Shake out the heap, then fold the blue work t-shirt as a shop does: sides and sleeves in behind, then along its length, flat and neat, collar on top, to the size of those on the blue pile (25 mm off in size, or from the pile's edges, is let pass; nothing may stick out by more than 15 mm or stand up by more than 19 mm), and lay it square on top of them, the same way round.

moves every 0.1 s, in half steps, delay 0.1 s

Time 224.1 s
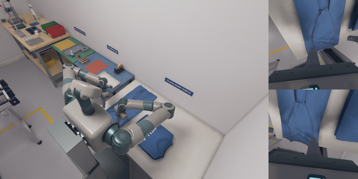C548 R463795418476597496569515429000e561726400 L426795456495590456567470432000e349718508

L501498497
hold
hold
L502500499
L502500499
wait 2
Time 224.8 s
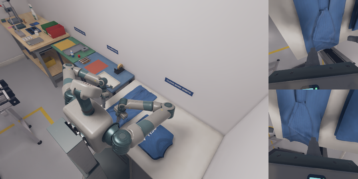C548 R463795418476597496569515429000e561726400 L426796456495590456567470432000e349718508

R497514495496500497500 L500504496500502509500
R496528491494500496500 L499510494502502517500
R493544490488500495500 L500522491502504526500
R495552489486500494500 L499532489502504530500
R493556490485500492500 L497542488502504532500
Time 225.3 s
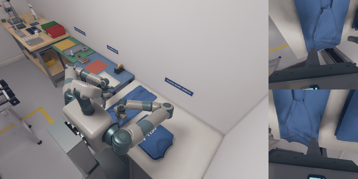C548 R462800417477597493569511429000e559728401 L426797456488589456568476431000e355720510

R494558487485500492500 L492550488502504532500
R494556487488498495500e477528511 L490556489504504531500
R496556491 L488560490504504531500
R498552492497500499500 L490564489504502522500
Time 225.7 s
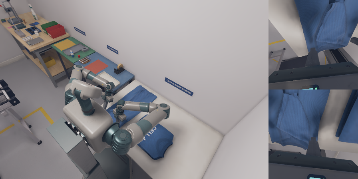C548 R461810416482597484570501429000e554734404 L425806454470585457570490429000e369727513

R499546494 L490564489505500515500
R498528496 L495546494
hold
L501506497
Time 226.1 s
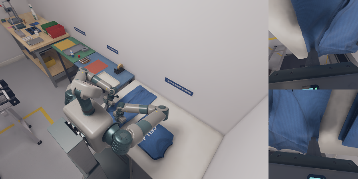C548 R461818415482597482570500429000e553739403 L423817453460582459570499429000e377734512

hold
R501500497
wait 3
R499500498
hold
hold
R494500492 L494498492
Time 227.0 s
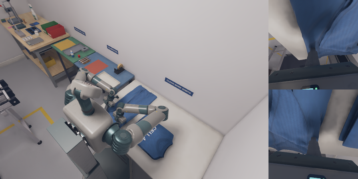C548 R461818415482597483570500429000e552739403 L423817453460582460570500429000e377734512

R488500486 L488498486
R483500479 L481498480
R479500475 L478498477
R476500474 L477498476
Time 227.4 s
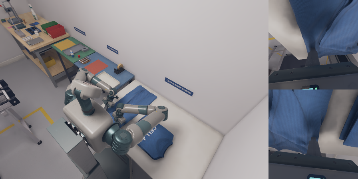C548 R459818413482597483570500429000e552740403 L422817451460582460570500429000e376734512

R474500475 L476498474
R476500474 L476498474
R476500474e484508512 L476498474e490498498
R476500474 L474500475
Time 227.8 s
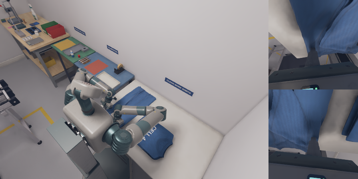C548 R455818410482597483570500429000e549743404 L418817447460582460570500429000e374735511

R476500474 L477498476
R480500477 L478498477
R481500478 L481498480
L487500486
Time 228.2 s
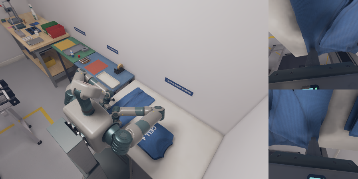C548 R451818406482597483570500429000e546744406 L414817443460582460570500429000e372735511

L494500492
R498500496
hold
hold
hold
